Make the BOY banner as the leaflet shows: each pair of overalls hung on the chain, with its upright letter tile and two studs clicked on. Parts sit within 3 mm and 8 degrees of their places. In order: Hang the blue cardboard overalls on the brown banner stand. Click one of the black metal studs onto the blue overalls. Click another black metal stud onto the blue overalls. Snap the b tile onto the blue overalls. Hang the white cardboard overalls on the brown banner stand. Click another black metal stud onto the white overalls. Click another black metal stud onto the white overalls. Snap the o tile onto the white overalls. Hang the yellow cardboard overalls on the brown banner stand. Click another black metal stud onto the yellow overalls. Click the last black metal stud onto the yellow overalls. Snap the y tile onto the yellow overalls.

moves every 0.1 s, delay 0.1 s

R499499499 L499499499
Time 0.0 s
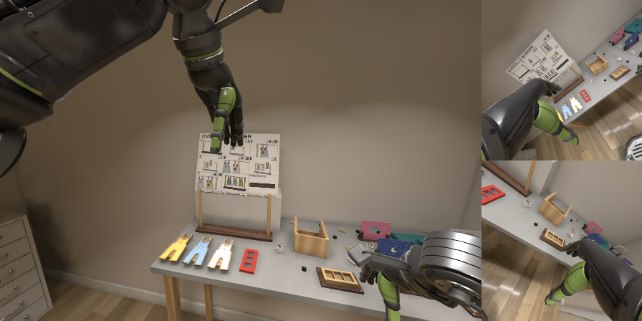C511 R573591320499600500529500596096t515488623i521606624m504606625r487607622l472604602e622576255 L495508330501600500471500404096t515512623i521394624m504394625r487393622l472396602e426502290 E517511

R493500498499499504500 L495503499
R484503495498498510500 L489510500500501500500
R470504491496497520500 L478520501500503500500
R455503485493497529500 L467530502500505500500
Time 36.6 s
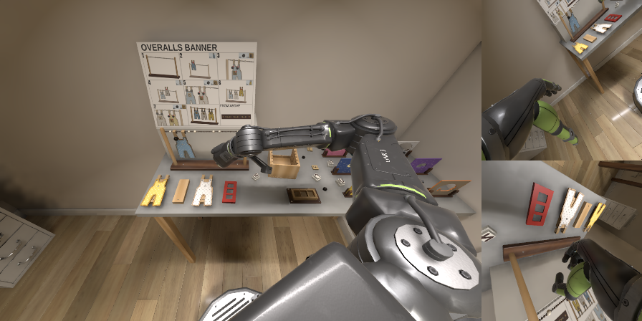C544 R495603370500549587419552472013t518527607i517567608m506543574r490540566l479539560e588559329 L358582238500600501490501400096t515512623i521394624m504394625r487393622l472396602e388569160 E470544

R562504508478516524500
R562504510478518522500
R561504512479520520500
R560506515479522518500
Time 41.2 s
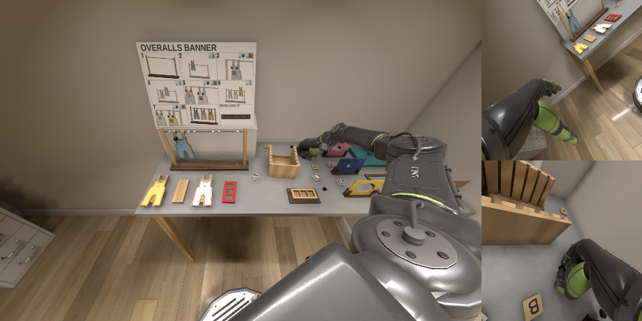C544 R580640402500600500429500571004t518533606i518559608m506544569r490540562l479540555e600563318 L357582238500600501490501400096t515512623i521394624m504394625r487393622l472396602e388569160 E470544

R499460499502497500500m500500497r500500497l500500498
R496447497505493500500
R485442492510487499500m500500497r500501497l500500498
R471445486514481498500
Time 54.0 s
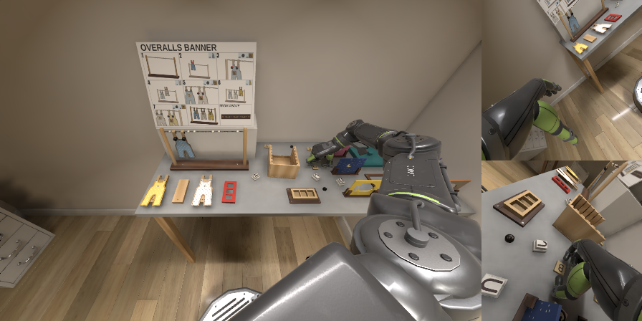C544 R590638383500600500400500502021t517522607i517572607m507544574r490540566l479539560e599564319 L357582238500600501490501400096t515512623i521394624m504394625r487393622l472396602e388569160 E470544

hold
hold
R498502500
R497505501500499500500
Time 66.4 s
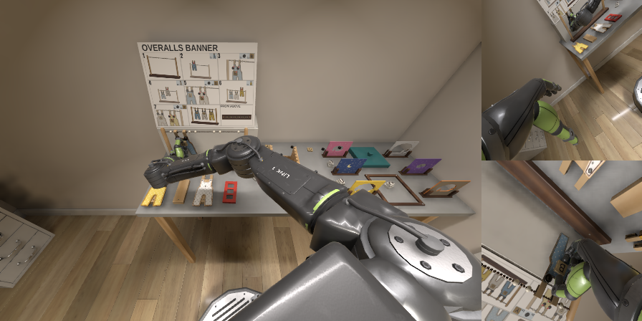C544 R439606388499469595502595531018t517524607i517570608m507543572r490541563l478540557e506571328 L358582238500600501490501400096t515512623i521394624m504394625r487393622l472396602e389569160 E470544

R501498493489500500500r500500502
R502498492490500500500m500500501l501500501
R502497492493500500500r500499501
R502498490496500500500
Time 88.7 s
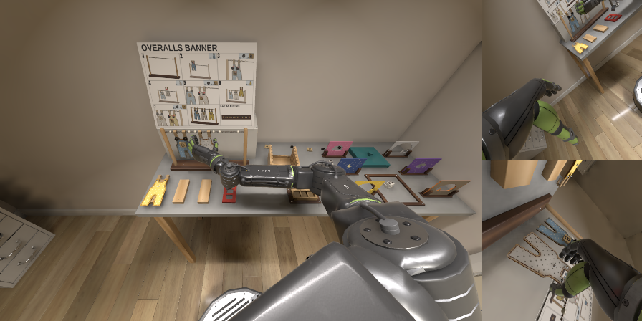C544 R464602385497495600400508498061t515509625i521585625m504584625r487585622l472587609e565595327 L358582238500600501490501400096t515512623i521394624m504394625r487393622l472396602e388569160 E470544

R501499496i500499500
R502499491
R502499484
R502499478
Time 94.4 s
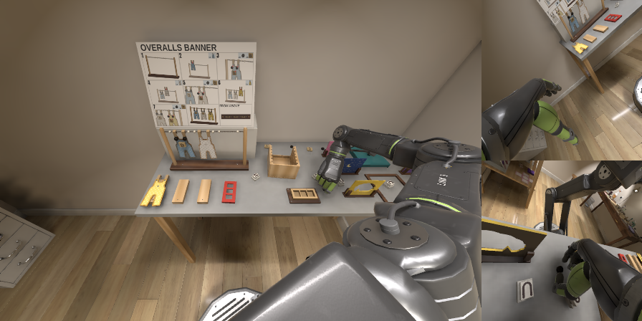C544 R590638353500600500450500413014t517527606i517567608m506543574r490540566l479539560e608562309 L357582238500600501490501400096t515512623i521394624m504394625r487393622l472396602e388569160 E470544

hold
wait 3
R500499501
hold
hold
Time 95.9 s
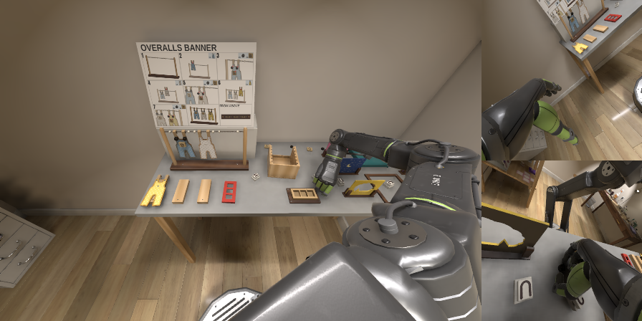C544 R588642353500600500451500413013t517527606i518567608m506543574r490540566l479539560e607564311 L357582238500600501490501400096t515512623i521394624m504394625r487393622l472396602e388569160 E470544

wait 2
R501499500
R501497500t500505500i500496500
Ri500495500
Ri500495500
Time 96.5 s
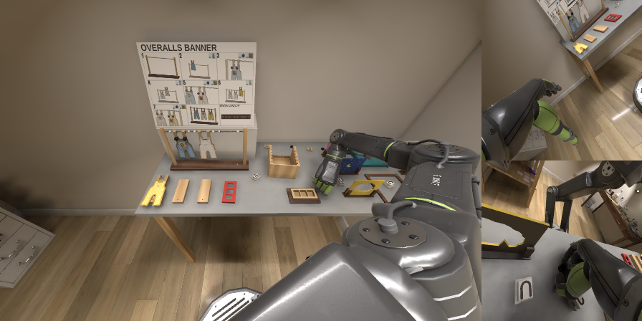C544 R588642353500600500451500413012t517528606i518566608m506543574r490540566l479539560e607564310 L357582238500600501490501400096t515512623i521394624m504394625r487393622l472396602e388569160 E470544

Ri500495500
Rt500501500i500495500
Rt501502500i501495500
Rt500499499i500499499
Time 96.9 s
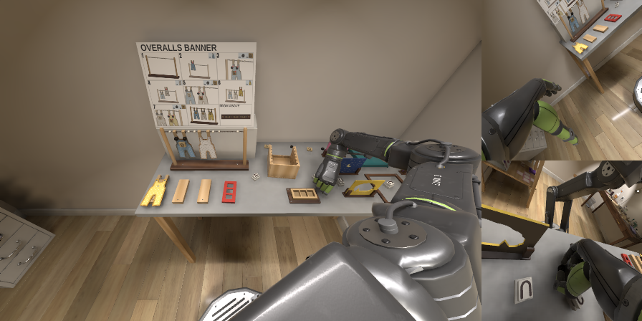C544 R588642353500600500451500413005t517532607i518560608m506543574r490540566l479539560e607563310 L357582238500600501490501400096t515512623i521394624m504394625r487393622l472396602e388569160 E470544

Rt501502498i501497497m500500499r500500498l500500499
Rt501505497i501495496m500500497r500500497l500500497
Rt501506497i501494497r500500497l501500497
R500498499t500506498i501493498m500500497r500500497
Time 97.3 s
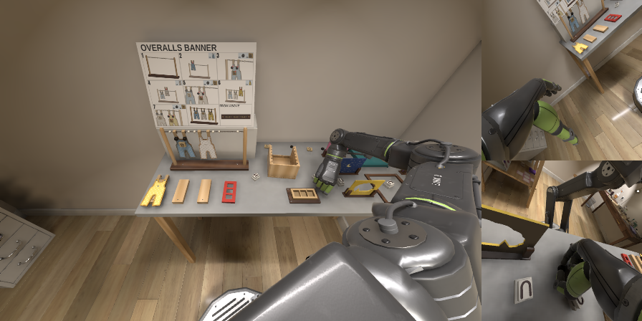C544 R588642353500600500451500413004t518533606i519559607m506543573r490540565l478540558e607563310 L357582238500600501490501400096t515512623i521394624m504394625r487393622l472396602e388569160 E470544

R500489499m500500497r500500497l501501498
R499477500i501493497m500500497r500500497l500500498
R491463501500499500500m500500497r500500497l500500498
R480453501500497500500m500500497r500500497l500500498
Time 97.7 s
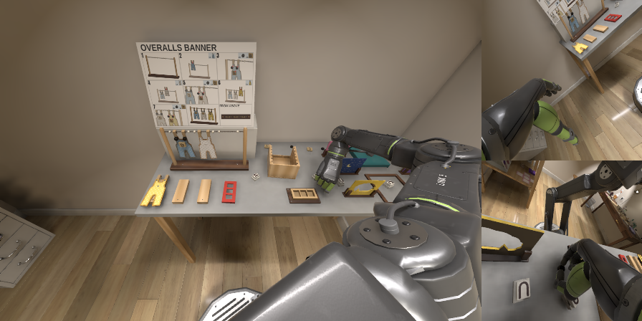C544 R588637353500600500451500413003t518533606i518559608m506543569r490540561l479540555e608561309 L357582238500600501490501400096t515512623i521394624m504394625r487393622l472396602e388569160 E470544

R461457502500496500500
R444468504500496500500m501500497r500501498l500501498
R434479506499495500500e479509525
R430486506501494500500e474511527
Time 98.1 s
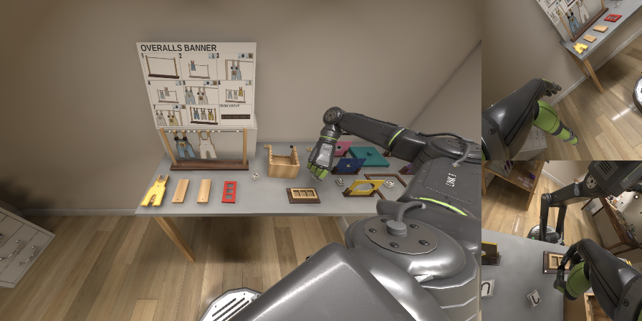C544 R572619354500600501456501410003t518533606i518559608m506543565r490540558l478540553e607560311 L357582238500600501490501400096t515512623i521394624m504394625r487393622l472396602e388569160 E470544

R431489505511494500500m500501499r500501499l500501499e478509521
R433491503521494500500e483505515
R434490502527494500500e484502514
R435490502531494499500m500501499r499501499l500500499
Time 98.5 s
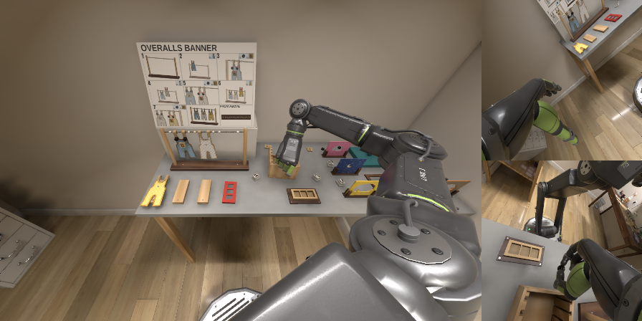C544 R542614357501599516465515408003t518533606i518559608m507544563r490541557l478542552e598564320 L358582238500600501490501400096t515512623i521394624m504394625r487393622l472396602e388569160 E470544

R436490503534494498500
R438491504535494498500
R439492504535494498500
R438492504536495497500
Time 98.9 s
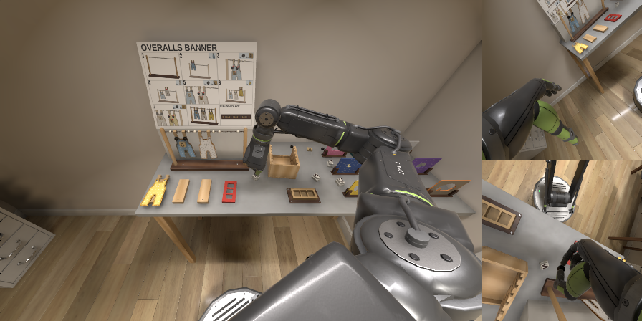C544 R513609361501579561474560424004t518533606i518559608m507545562r490542556l478542551e586566329 L357582238500600501490501400096t515512623i521394624m504394625r487393622l472396602e388569160 E470544

R439492504536496497500
R438492504536497497500e432507516
R437491506534498496500e428504511
R438491510532498496500e427503503
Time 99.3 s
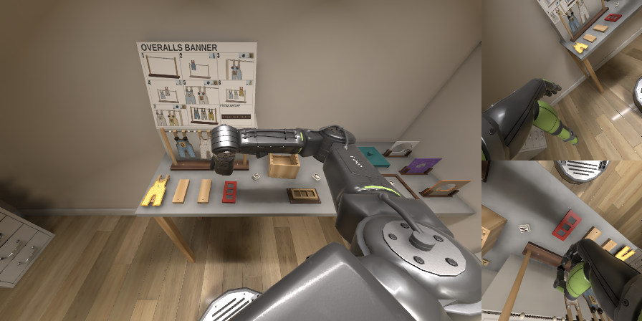C544 R482603364500530595483594470004t518533606i518559608m507545562r490542556l478542551e551570339 L358582238500600501490501400096t515512623i521394624m504394625r487393622l472396602e388569160 E470544

R445493519529498496500e439501498
R457494527524499496500
R476497529515500497500
R494499524507499499500
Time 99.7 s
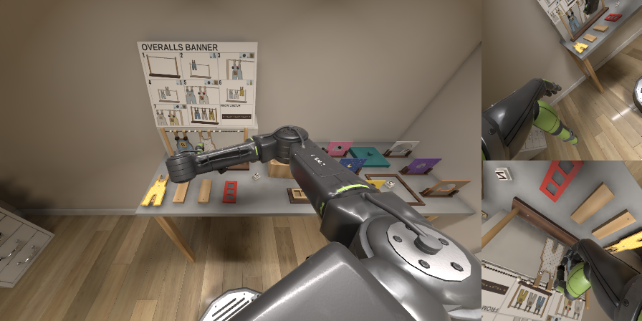C544 R461599372500494600488599506004t518533606i518559608m507545562r490542556l478542551e533570338 L358582238500600501490501400096t515512623i521394624m504394625r487393622l472396602e389569160 E470544

R503500515
hold
hold
hold
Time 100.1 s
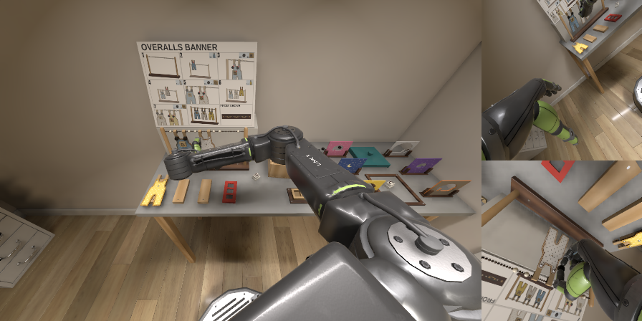C544 R459598378500488599489599512004t518533606i518559608m507545562r490542556l478542551e531570338 L358582238500600501490501400096t515512623i521394624m504394625r487393622l472396602e388569160 E470544

hold
hold
R503500500
hold
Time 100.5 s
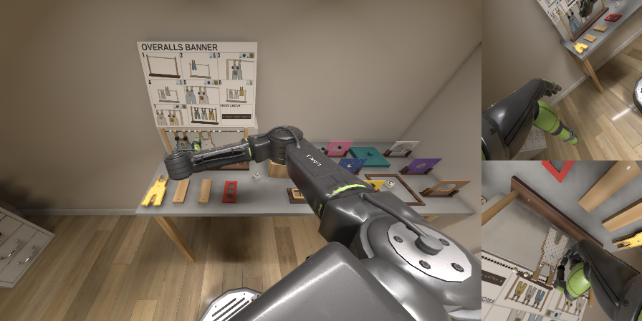C544 R459599379499488599489599512004t518533606i518559608m507545562r490542556l478542551e532570338 L358582238500600501490501400096t515512623i521394624m504394625r487393622l472396602e389569160 E470544

hold
R502499499
hold
R502499500
R502498502499501500500t499506497i502493496r500501500
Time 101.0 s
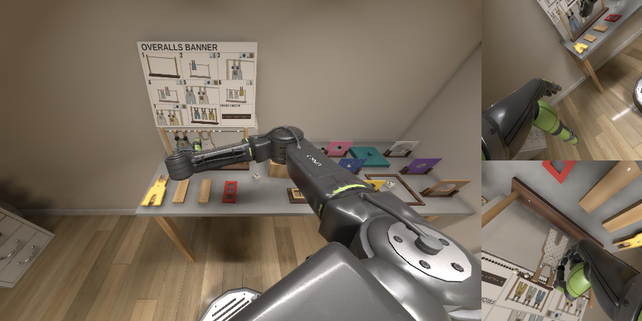C544 R459599378499488599489599512004t518533606i518559608m507545562r490542556l478542551e532570338 L358582238500600501490501400096t515512623i521394624m504394625r487393622l472396602e389569160 E470544

R502497506498500500500
R501497508498500500500
R502497509
R502497508
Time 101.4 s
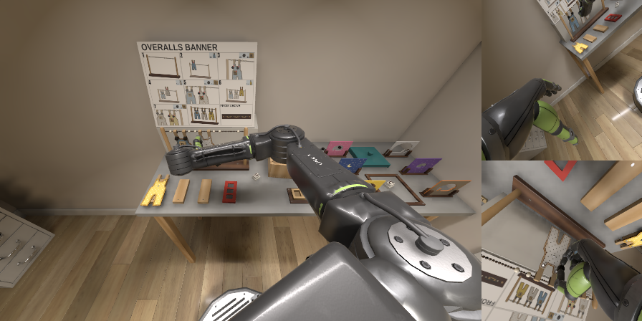C544 R460598381500490600490599510004t517533606i519559608m507545562r490543556l478542551e532569338 L358582238500600501490501400096t515512623i521394624m504394625r487393622l472396602e389569160 E470544

R502498507
R501499505
R501499504
R501500504504500500500
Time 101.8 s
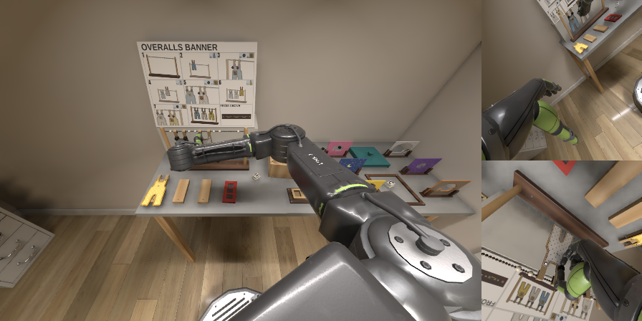C544 R460598384500490600490599510004t517533606i519559608m507545562r490543556l478542551e533569338 L358582238500600501490501400096t515512623i521394624m504394625r487393622l472396602e389569160 E470544

R501501506512500500500
R501503507518499500500
R501502507519499501500
R501501506514500501500
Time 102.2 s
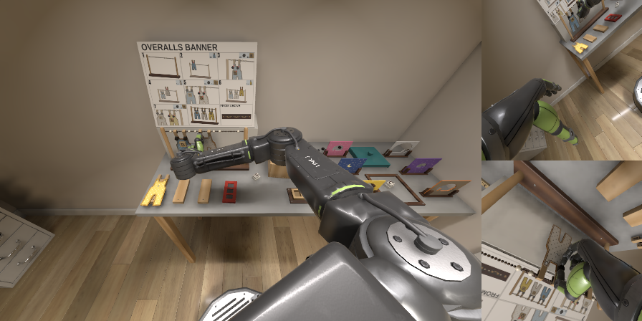C544 R460598388500468595490594532004t517533606i519559608m507545562r490543556l478542551e531572338 L358582238500600501490501400096t515512623i521394624m504394625r487393622l472396602e389569160 E470544

R501499504507500500500
R501498504
hold
hold
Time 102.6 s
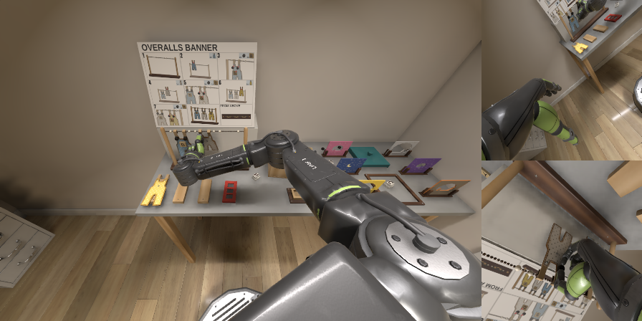C544 R459598388500462592490592538004t517533606i519559608m507545562r490543556l478542551e530573338 L358582239500600501490501400096t515512623i521394624m504394625r487393622l472396602e388569161 E470544

R502498504t501507497i501490494m500500501
R502498505t501513494i502485491l501500501
R502497507t502516492i503482488
R502496508
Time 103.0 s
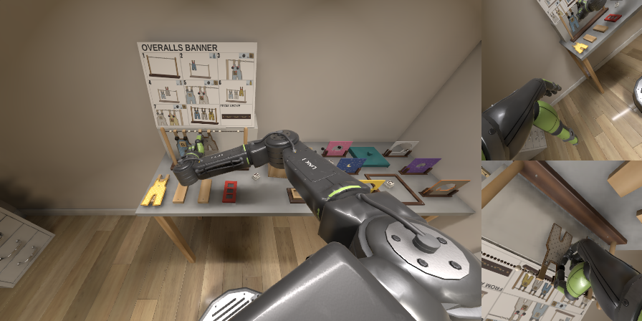C544 R459598389499462592490592538004t518533606i518559608m507545563r490543556l478542551e530573338 L358582239500600501490501400096t515512623i521394624m504394625r487393622l472396602e388569161 E470544

R501496510
R501495512
R501495512t502517491i504482489l500500499
hold
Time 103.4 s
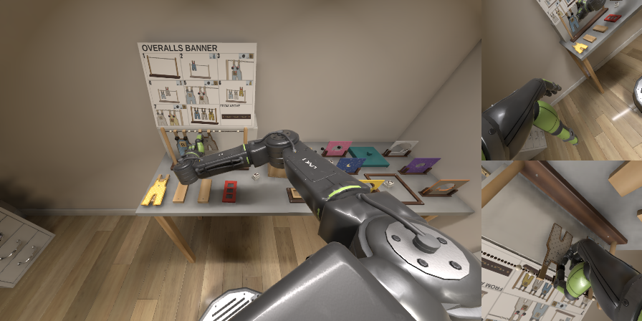C544 R459598390499462592490592538004t518533605i518559608m507545563r490543556l478542551e530573339 L358582239500600501490501400096t515512623i521394624m504394625r487393622l472396602e388569161 E470544

R501497507
R501499502
R501500498
R501501496
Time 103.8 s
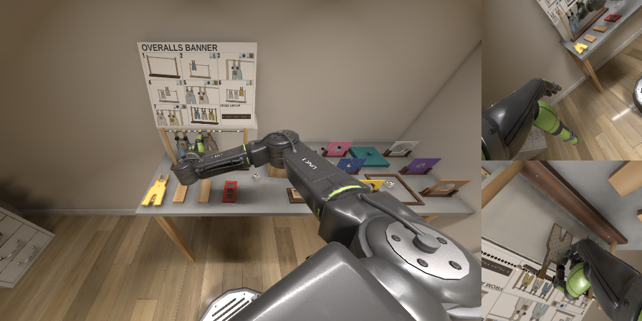C544 R459598388499461592490592538004t518534605i518559609m507545563r490543556l478542551e530573338 L358582239500600501490501400096t515512623i521394624m504394625r487393622l472396602e388569160 E470544

R501501496
hold
hold
hold
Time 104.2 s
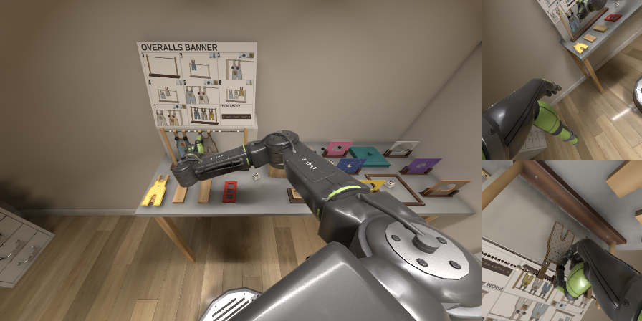C544 R459598387500461592490592538004t518533606i518559609m507545563r490543556l478542551e530573337 L358582238500600501490501400096t515512623i521394624m504394625r487393622l472396602e388569160 E470544

hold
Rt501513494i503487492
Rt500504498i501496498
Rt500499500i499501500
Rt500496501i498504500
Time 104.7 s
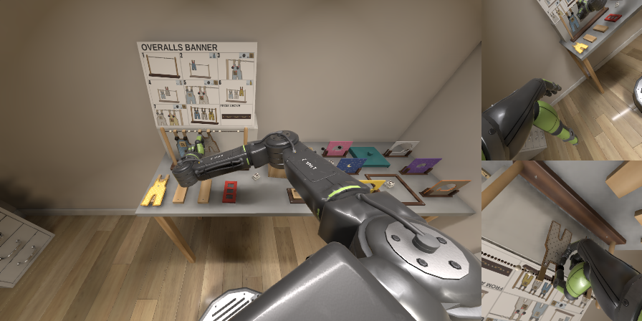C544 R459598387500462592490592538004t519533607i521558609m507545563r490543556l478542551e530573337 L358582238500600501490501400096t515512623i521394624m504394625r487393622l472396602e388569160 E470544

Rt500494501i499507500
Rt499494501i498506499m500499505r500498504l500499501
R502499499t499498499i499503499m500498507r500499503l501498505
Rt499502499m500498508r500498507l501499504
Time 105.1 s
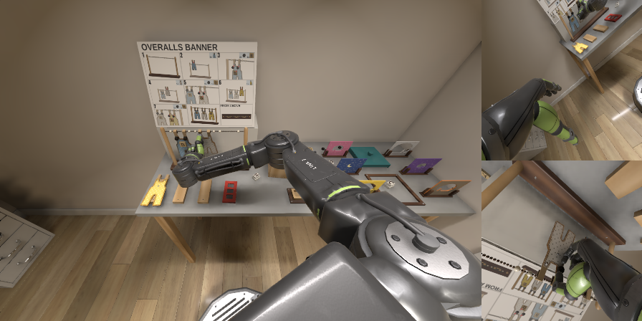C544 R459598387500462592490592538012t518527607i518565609m507545564r490542557l478541551e530573337 L358582238500600501490501400096t515512623i521394624m504394625r487393622l472396602e389569160 E470544

R502499499499500500500t500502499m499500506l501499506
R501498498494500500500r500500503
R501496496488500500500r500500502l500499504
R501496495486500500500m500500501r500500502l500500502
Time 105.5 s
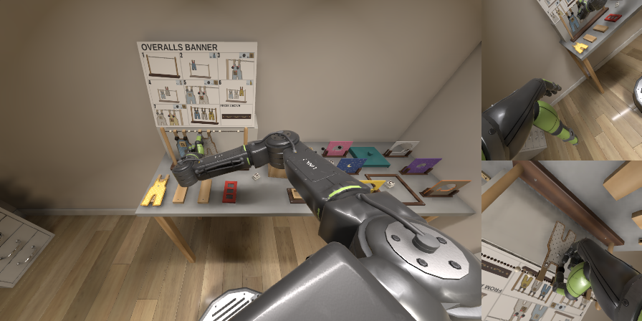C544 R459599387500466594490593534011t518528606i518565608m506543573r490540564l479539558e531573337 L358582238500600501490501400096t515512623i521394624m504394625r487393622l472396602e389569160 E470544

R501496494487500500500
R502497493489500500500
R502498491492500500500
R502499489e497497500
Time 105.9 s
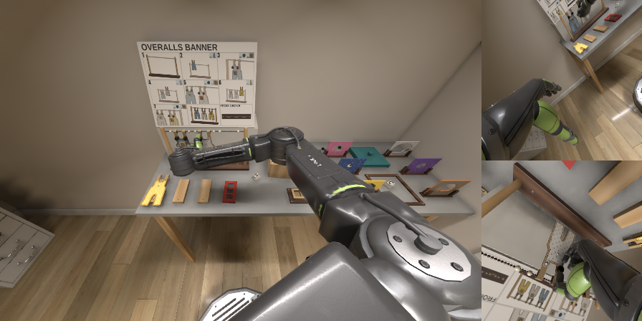C544 R459598384499485599490598515011t518529606i518566608m506543574r490540566l478539560e532570338 L358582238500600501490501400096t515512623i521394624m504394625r487393622l472396602e389569160 E470544

R502499486t500498500i500501499e498497500
R502499482499500501500
R506499478498500503500i500501500
R521501476494498508500
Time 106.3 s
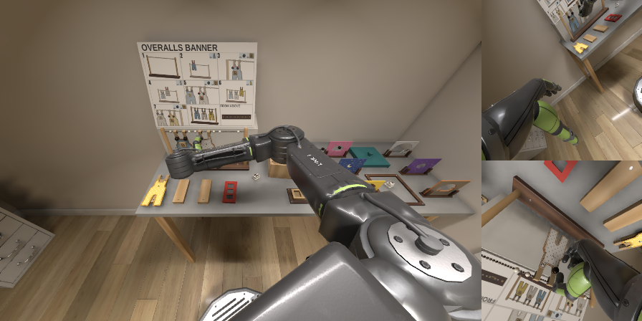C544 R460599378499489599489599511013t518527606i518566607m506543574r490540566l478539560e532570338 L358582238500600501490501400096t515512623i521394624m504394625r487393622l472396602e389569160 E470544

R538503477489497514500
R553503487485497519500
R561504497482497522500
R563504503481498524500
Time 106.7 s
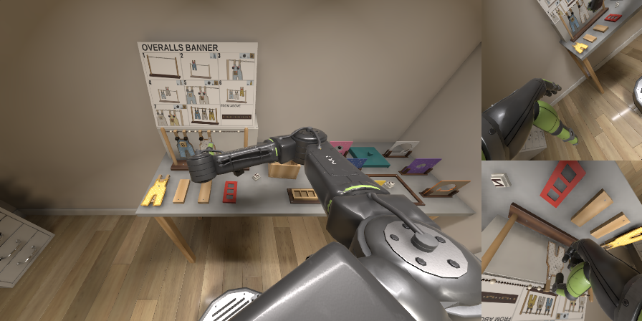C544 R474600369496503600471595496013t518527606i518567608m506543574r490540566l478539560e553572339 L358582238500600501490501400096t515512623i521394624m504394625r487393622l472396602e389569160 E470544

R561504507481501526500
R558505512481503526500
R554505516482505526500
R553506522481509526500
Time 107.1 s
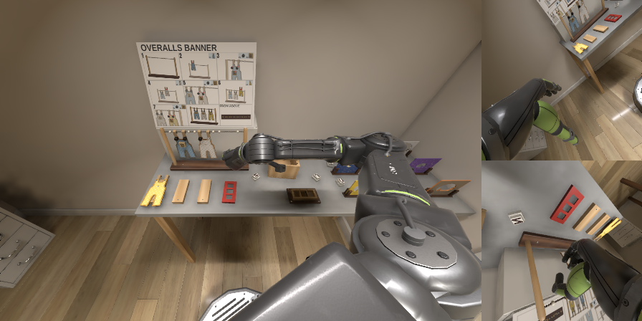C544 R499604372490529595438573471013t518527606i518567608m506543574r490540566l478539560e591567325 L357582238500600501490501400096t515512623i521394624m504394625r487393622l472396602e388569160 E470544

R552506527481512525500
R549506530483514524500
R546507532484516522500
R545508535484518519500
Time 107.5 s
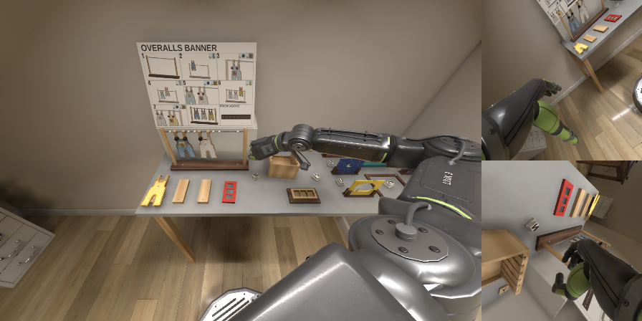C544 R522608383490550586411535469013t518527606i518567608m506543574r490540566l478539560e608559310 L357582238500600501490501400096t515512623i521394624m504394625r487393622l472396602e388569160 E470544

R544508537483520517500
R543509539483522515500
R541510540484523513500
R542511541484524510500
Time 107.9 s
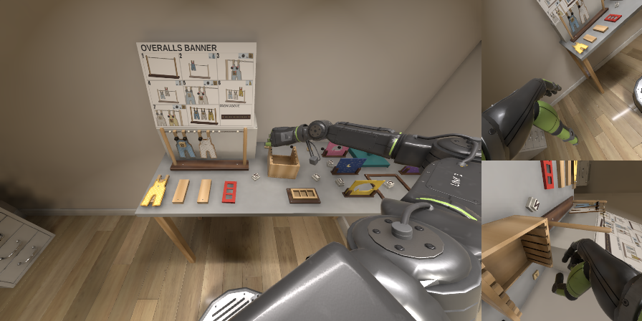C544 R542612399498568573400504494013t518527606i518567608m506543574r490540566l478539560e609558308 L357582238500600501490501400096t515512623i521394624m504394625r487393622l472396602e388569160 E470544

R542511541485524507500
R541516541486523504500e478509524
R540523540486522501500e470512528
R530532530489518499500e469516525
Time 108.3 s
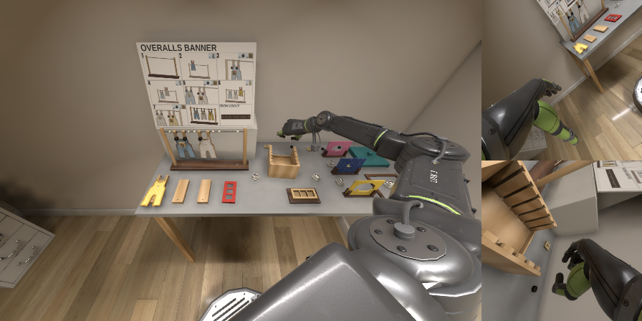C544 R561620416511584553405494530013t518527606i518567608m506543574r490540566l478539560e602563316 L357582238500600501490501400096t515512623i521394624m504394625r487393622l472396602e388569160 E470544

R519541518492514498500
R508534508496508499500
R502524501499503499500
R500511499
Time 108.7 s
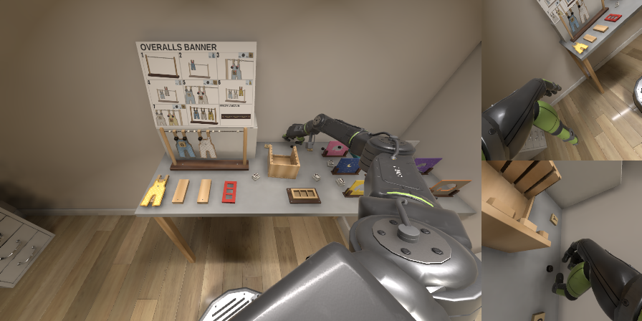C544 R571635424521590537413499549013t518527606i518567608m506543574r490540566l478539560e590570325 L357582238500600501490501400096t515512623i521394624m504394625r487393622l472396602e388569160 E470544

R500502499
hold
hold
hold
hold
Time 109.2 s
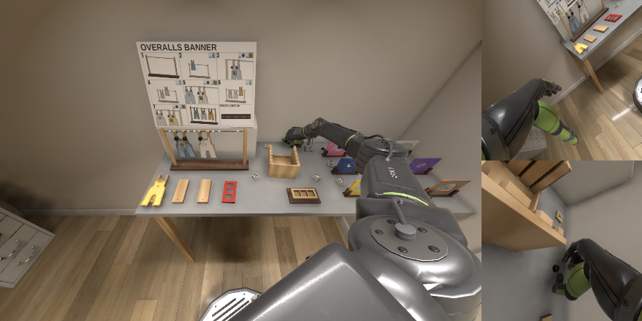C544 R571638425522590538413500550013t518527606i518567608m506543574r490540566l478539560e589572325 L357582238500600501490501400096t515512623i521394624m504394625r487393622l472396602e388569160 E470544

R499499499
R498498498
hold
hold
hold
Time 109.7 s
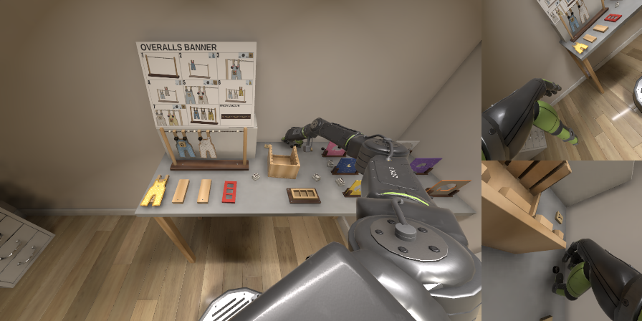C544 R570638424522590538413500550013t518527606i518567608m506543574r490540566l478539560e589571325 L357582238500600501490501400096t515512623i521394624m504394625r487393622l472396602e388569160 E470544

R501501500
R502504500
R502506499
R503506499
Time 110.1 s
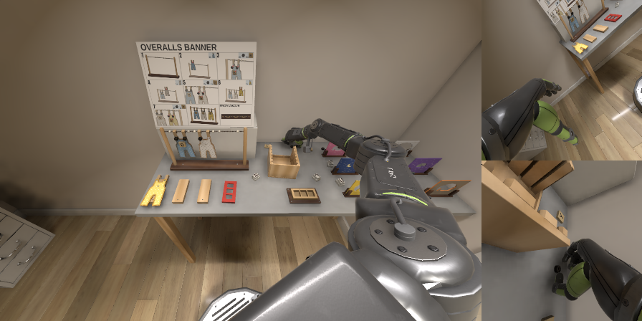C544 R571639424522590538413500550013t518527606i518567608m506543574r490540566l478539560e589572325 L357582238500600501490501400096t515512623i521394624m504394625r487393622l472396602e388569160 E470544

R502504499
R501503499
hold
hold
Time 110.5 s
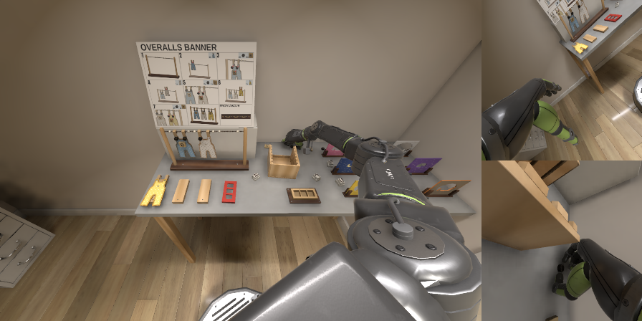C544 R571641424522590538413500550013t518527606i518567607m506543574r490540566l478539560e588574326 L357582238500600501490501400096t515512623i521394624m504394625r487393622l472396602e388569160 E470544

Ri499501500
hold
Ri499501501
R500499498
R499498497t500505500i500496501
R499498497
Ri501495500
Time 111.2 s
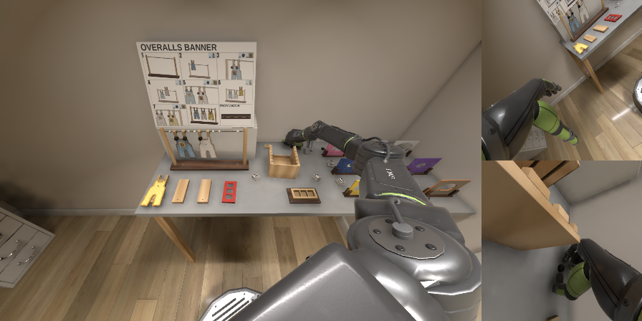C544 R571641424522590538413500550012t518528606i517567608m506543574r490540566l478539560e589573325 L357582238500600501490501400096t515512623i521394624m504394625r487393622l472396602e388569160 E470544

Ri501495500
Rt500501500i501495500
Rt500502500i500495500
Rt500503500i500495500
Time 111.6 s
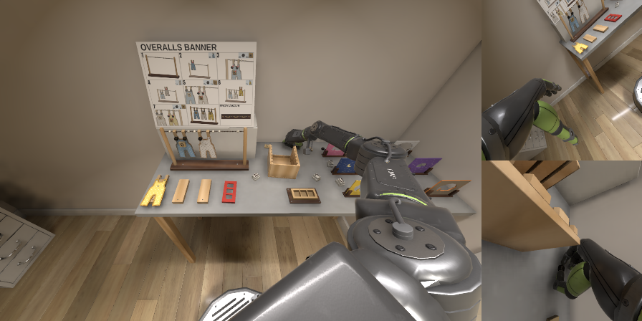C544 R571641424522590538413500550005t518532606i518560608m506543574r490540566l478539560e589573325 L357582238500600501490501400096t515512623i521394624m504394625r487393622l472396602e388569160 E470544

Rt500500499i500499499
Rt501502498i501496497m500500499r500500499l501500499
Rt501505497i502494496m500500497r500500497l501500497
R500497500t500506497
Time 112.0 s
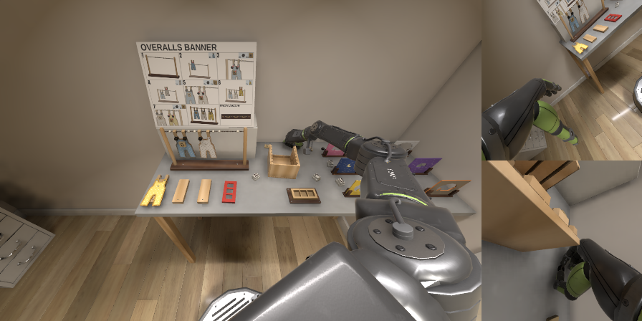C544 R571641424522590538413500550004t518532606i518559608m506543573r490540565l479539559e589573325 L357582238500600501490501400096t515512623i521394624m504394625r487393622l472396602e388569160 E470544

R500489500i501493496m500500497r500500497l501500497
R500477499m500500497r500500497
R500460498m500500497l500500498
R498445496m500500497r500500497l500500498
